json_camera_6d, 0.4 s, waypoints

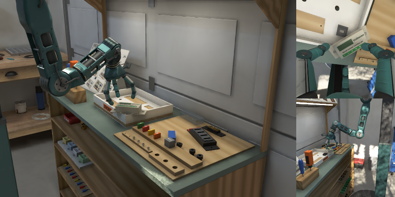R -122 -5 1325, 21 93 31, 31 23 -92, 94, tips 0 -56 153, 48 28 152, -48 28 152. Base. Camera 1389, -1 -95 -32
{"arm": {"position": [-0.122, -0.005, 1.325], "rotation": [0.927, -0.288, 0.240, 0.311, 0.234, -0.921], "gripper": 0.094, "thumb": [0.000, -0.056, 0.153], "index": [0.048, 0.028, 0.152], "middle": [-0.048, 0.028, 0.152]}, "base": [0.000, 0.000, 0.000]}

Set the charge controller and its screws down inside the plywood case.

{"arm": {"position": [-0.096, 0.004, 1.318], "rotation": [0.992, 0.016, -0.124, -0.123, 0.308, -0.943], "gripper": 0.095, "thumb": [0.000, -0.056, 0.153], "index": [0.047, 0.027, 0.152], "middle": [-0.048, 0.028, 0.152]}, "base": [0.000, 0.000, 0.001]}
